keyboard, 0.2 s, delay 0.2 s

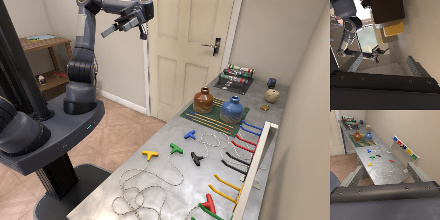R -410 127 364, 90 38 21, 36 -38 -85, 110. L -181 142 716, -45 23 -86, 81 -29 -50, 110. Base. Camera 601, 1 56 83, 100 -2 0

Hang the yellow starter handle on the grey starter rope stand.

B 21 10 -4.0
